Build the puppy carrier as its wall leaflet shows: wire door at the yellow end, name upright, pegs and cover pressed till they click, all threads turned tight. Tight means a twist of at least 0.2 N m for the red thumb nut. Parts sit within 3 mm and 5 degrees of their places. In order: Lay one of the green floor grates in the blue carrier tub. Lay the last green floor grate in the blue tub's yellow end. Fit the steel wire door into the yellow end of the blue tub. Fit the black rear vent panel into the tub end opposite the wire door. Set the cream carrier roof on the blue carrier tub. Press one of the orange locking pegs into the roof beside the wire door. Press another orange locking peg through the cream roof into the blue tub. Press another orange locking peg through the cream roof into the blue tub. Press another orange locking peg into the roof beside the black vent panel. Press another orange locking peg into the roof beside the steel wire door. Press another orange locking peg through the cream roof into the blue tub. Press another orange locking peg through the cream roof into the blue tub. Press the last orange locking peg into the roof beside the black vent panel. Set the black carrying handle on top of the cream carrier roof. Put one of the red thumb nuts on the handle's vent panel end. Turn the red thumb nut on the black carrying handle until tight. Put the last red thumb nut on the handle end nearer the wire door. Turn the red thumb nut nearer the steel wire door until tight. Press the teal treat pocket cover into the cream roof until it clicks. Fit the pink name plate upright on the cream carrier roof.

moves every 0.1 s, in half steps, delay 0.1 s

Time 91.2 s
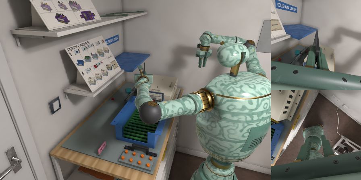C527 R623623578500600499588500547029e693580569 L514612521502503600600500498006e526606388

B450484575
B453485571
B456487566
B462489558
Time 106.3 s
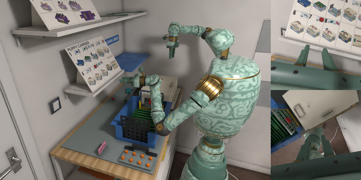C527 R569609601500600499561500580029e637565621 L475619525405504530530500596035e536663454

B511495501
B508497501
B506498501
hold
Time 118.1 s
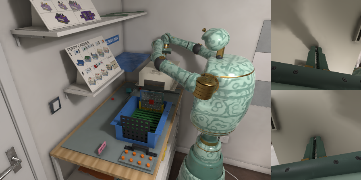C527 R562632649491597477406500535005e632598636 L546630607509597525593501464006e539591522

R473472428 L474470432
R467486413e479518494 L468486416
R467494407e473522492 L468494409
R467494405e470512489 L469494408
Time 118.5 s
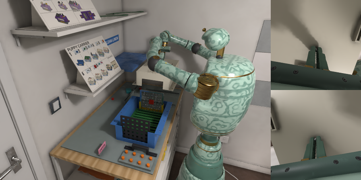C527 R555628632491597477407500536005e628600634 L540626590509597525593501464006e525589506

R469494408 L470494410
R469496408 L468496409
R467498405 L469498408
R467498407498498499500 L469498408
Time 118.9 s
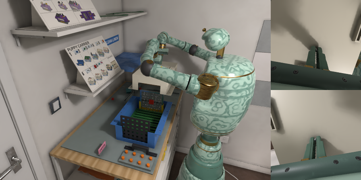C527 R548628612491597477407500536005e620602631 L532626570509597525593501464006e516590487

R467496407 L468498409
R469496408 L468498409
R468498409 L470498410
R467498407 L471498408500498500500
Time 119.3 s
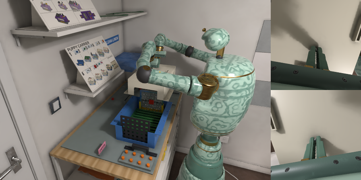C527 R540628592491597477406500535005e609603624 L525626550509597525593500464006e512591467

R468496409e447514453 L468498409
R468496409e448512449 L468498409
R468498409e454504449 L468498409
R468498411498498501500 L470498410
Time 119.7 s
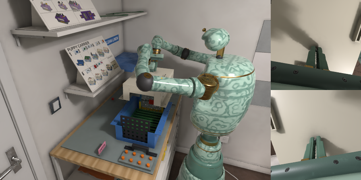C527 R532628573491597477406500535005e598604613 L517626531509597525594500465006e513594448

R469498414 L471500412
R472500419 L474502417
R475500428 L476502426
R479502436 L477502435
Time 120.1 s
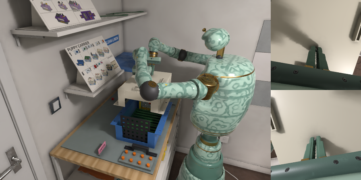C527 R526628555491597476406500534005e589604601 L511626513509596525593500464006e517597432

R480504440 L480504440
R481504444 L481506442
R484502454 L485504452
R491500468 L489502466
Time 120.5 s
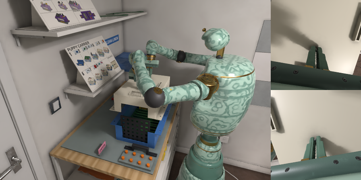C527 R521630543491597476406500534005e584603591 L506628501509596525594500465006e522599422

R498498487 L496500484
hold
hold
R502496501
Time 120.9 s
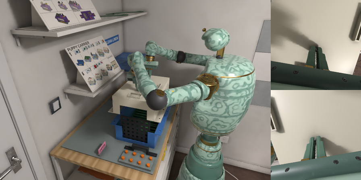C527 R520630541491597476406500534005e584603589 L505628499509596525593500465006e522600421

R502498499 L503500497
R504504499501500498500 L505510497500498500500
R506514500503498497500 L509522498502498499500
R506530502 L507534498502498499500
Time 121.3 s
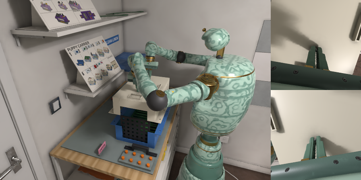C527 R521632541492597477406500534005e583604589 L506631499509596526594500466006e523601420

R504542501 L505544497
R503546503 L504548501
R503546503 L502546501
R504536501 L502536499
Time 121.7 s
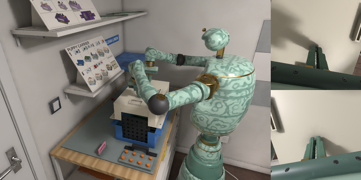C527 R521643541492597477406500533005e584611590 L507641499510596527594500466006e524605417

R504524501 L502524499
L502510499
R502500501
hold
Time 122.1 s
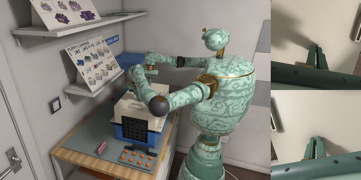C527 R521646541493597477406501533005e584613590 L507645499510596527594500466006e525606417

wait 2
R502500499 L501498498
R502504499 L501502496
R502506499 L501506496
R502506501 L501506498
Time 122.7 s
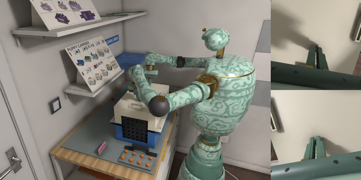C527 R521647541492597477406501533005e584614590 L507646499510596527594500466006e525606417

R502508501 L502506499
R504508501 L502508499
R504508501 L502508499
R502508501 L502508499
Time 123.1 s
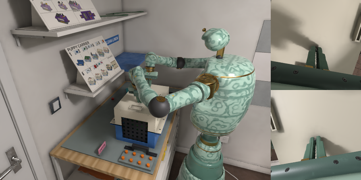C527 R521650541492597477406501533005e585616590 L507649499510596527594500466006e525607416

R502508501 L502508499
R502506501 L502504499
R502504501500502500500 L502502499498502499500
hold
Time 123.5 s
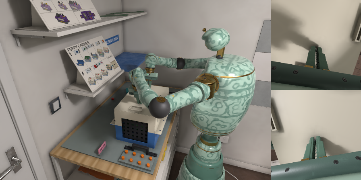C527 R521651541492597477406500533005e585617591 L507650499510596527594500466006e525607416

R502498501500500500500 L500496500500500500500
hold
hold
L502496499
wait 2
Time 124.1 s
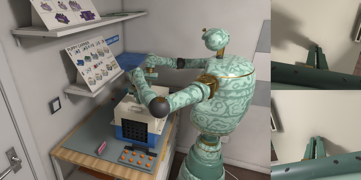C527 R521651541492597477406500533005e585617591 L507650499510596527594500466006e525607416

R501498502500500500525 L502500499500500500525
hold
hold
L500498500
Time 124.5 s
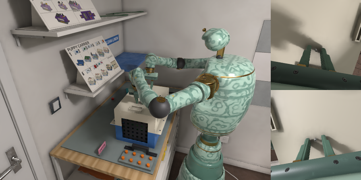C527 R521651541492597477406500533030e585617591 L507650499510596527594500466031e525607416

R501488498 L500490500
R502468499 L502478501
R508448509500504500500 L502462501
R518436524500510500500 L502450501
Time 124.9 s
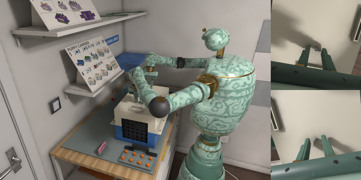C527 R521648541492597477406500533030e585615591 L507648499510596527594500466031e525607416

R534442547500520500500 L502452501
R550464573500530500500 L501464502
R560478588500536500500 L501478502
R562484593501538498500
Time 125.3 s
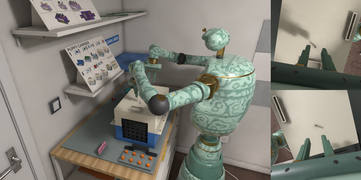C527 R529636553487597479413500550030e592611606 L507638499510596527594500466031e524604418

R564484594501540498500
R563484591501540498500
R562484593501540498500
R562484593501540498500
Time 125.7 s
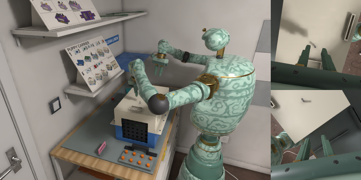C527 R543632573482597483432500573030e607612622 L507637499510596527594500466031e524604418

R564484594501540498500
R564484594501538498500
R562486589501536498500
R554486580500534500500
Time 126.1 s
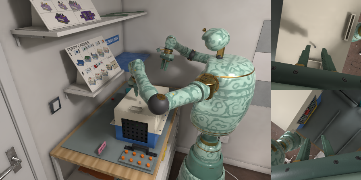C527 R556629594478597489456500590030e624611633 L507637499510596527594500466031e524604418

R546490565500528500500
R533492545501520498500
R517496526501510498500
R505498510501504498500
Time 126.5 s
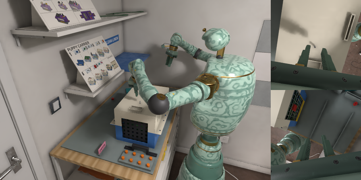C527 R565627606476597494473500596030e634610637 L507637499510596527594500466031e524604418

hold
R501500498500500500500
hold
hold
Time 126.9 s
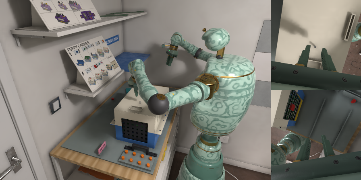C527 R565627607477597494474500597030e634610637 L507637499510596527594500466031e524604418

B499498503
B496494513
B492488528
L504496499 B488481542
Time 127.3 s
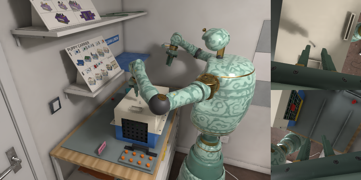C527 R564627606477597493471500596030e632610638 L508638496509596527595500468031e531604415

B485475553
B482471562
B481468568
B480466572
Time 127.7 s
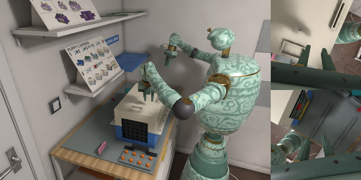C527 R561627599478597489456500590030e621610642 L524637482504596528599500485031e562604404

B480466573
B481469568
B482471563
B484475553
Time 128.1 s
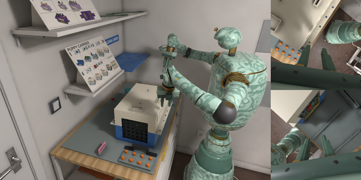C527 R558627589481597485437500578030e607610644 L547637467498596528600500506031e599604399

B487480543
B491486530
B496493515
hold
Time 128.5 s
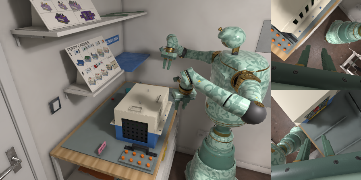C527 R557627584483597483429500570030e601610645 L561637461495596528598500518031e617604400

hold
hold
hold
hold
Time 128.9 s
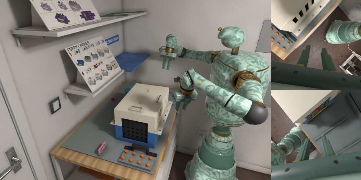C527 R557627584483597483429500570030e601610645 L560637461495596528598500518031e616604400

hold
hold
hold
hold
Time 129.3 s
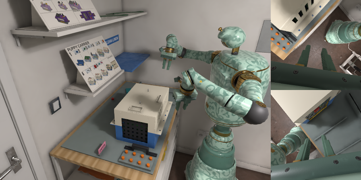C527 R557627584483597483429500570030e601610645 L560637461495596528598500518031e616604400

L492516493500498500500
L479536488500492500500
L464552479501472502500
L457562475503454503500
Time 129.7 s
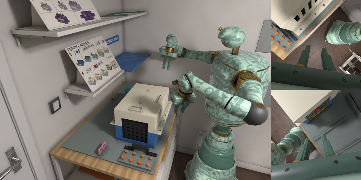C527 R557627584483597483429500570030e601610645 L556644459492596528596500527031e616606400

L456568473505444506500
L454568472505440506500
L452568471505440506500
L450572471505440506500
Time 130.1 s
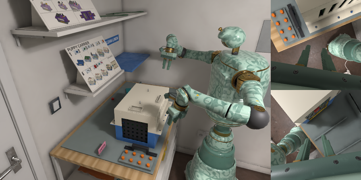C527 R557627584483597483429500570030e601610645 L545659453478594525576501565031e618610399

L447580468505450506500
L442590464503464505500
L438596463501470502500
L438598463501472502500
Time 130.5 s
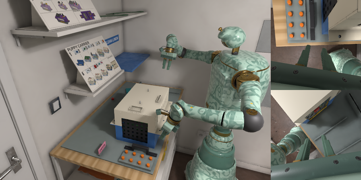C527 R557627584483597483429500570030e601610645 L533678446470593519553500585031e613616402

L442590469501474502500
L451576475501478504500e463528527
L461556482499484504500
L474534488499488502500
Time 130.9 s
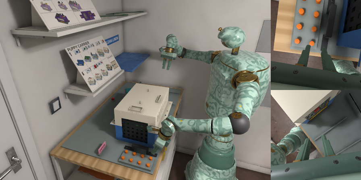C527 R557627584483597483429500570030e601610645 L522695440466593515539500592031e605622408

L489516495
hold
L500498500
hold
L499500502
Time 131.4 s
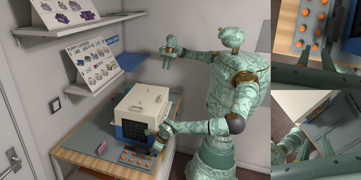C527 R557627584483597483429500570030e601610645 L520697439465593514536500593031e604624409

L499510502
L500520500
L501528498
L498532499
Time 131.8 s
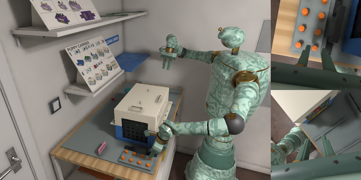C527 R557627584483597483429500570030e601610645 L520701439465593514536500593031e603625410

L500524500
L500516500
L500508500
L500504500
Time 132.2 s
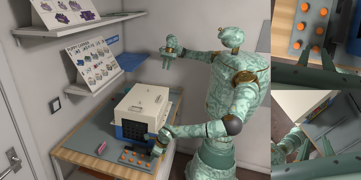C527 R557627584483597483429500570030e601610645 L519706439465593514536500593031e603627411

hold
L502500501
L502500501499500502469
hold
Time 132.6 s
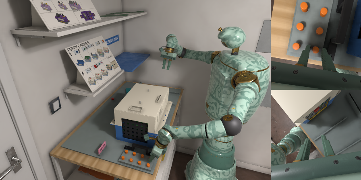C527 R557627584483597483429500570030e601610645 L519706439465593514536500593031e603628411

hold
hold
L500498500
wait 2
L502478501
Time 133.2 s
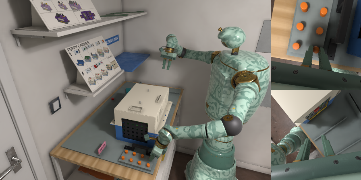C527 R557627584483597483429500570030e601610645 L519706439465593514536500593017e603628411

L504454499501498498500
L518440501
L538434507498500499500
L566436523
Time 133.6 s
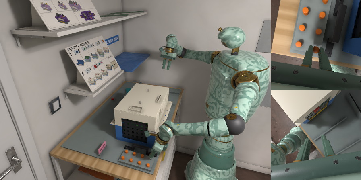C527 R557627584483597483429500570030e601610645 L522696440465593513536500593017e607622406

L588440540499500498500
L590448564
L582458584
L564466602
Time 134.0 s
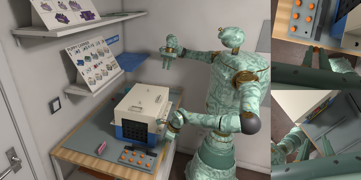C527 R557627584483597483429500570030e601610645 L540684450465593512536501593017e616617401

L552468613e463496518
L542470619502500499500
L539470622
L538472621502500501500
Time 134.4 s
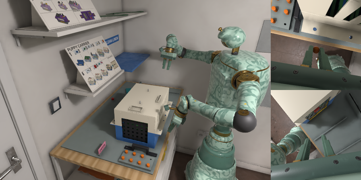C527 R557627584483597483429500570030e601610645 L551677474466593512535501593017e605617407

L535472623
L533474624
L528476625502500501500
L526480624
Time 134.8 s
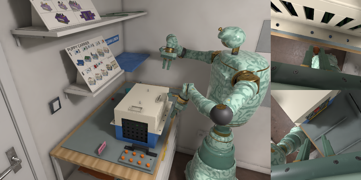C527 R557627584483597483429500570030e601610645 L559671501466593512536501593017e586617425

L524484624
L519490620502498501500
L518500616
L514510602
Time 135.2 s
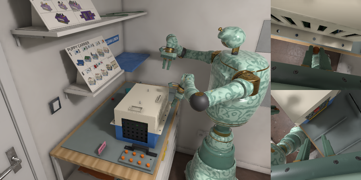C527 R557627584483597483429500570030e601610645 L564669527465593512534501594017e574615452

L510514588
L506514564
L504510543
L502506521
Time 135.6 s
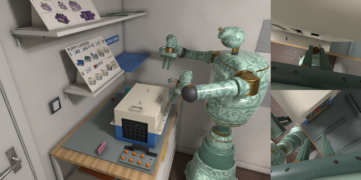C527 R557627584483597483429500570030e601610645 L566672544465593512535501594017e571616467

hold
hold
hold
hold
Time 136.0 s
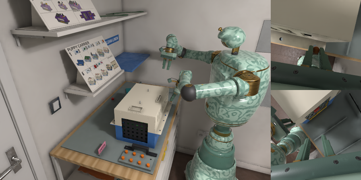C527 R557627584483597483429500570030e601610645 L566672546465593513535500594017e571617468

hold
L494508498
L488514497
L492512498
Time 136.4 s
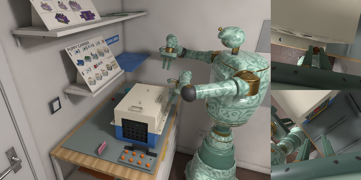C527 R557627584483597483429500570030e601610645 L564674546465593513534500594017e572618467

L498508499
L502510501
L502512501
L500510500
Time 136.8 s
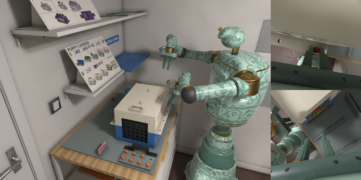C527 R557627584483597483429500570030e601610645 L564676546465593513535500594017e572620467

hold
hold
hold
L500508500
L500516500
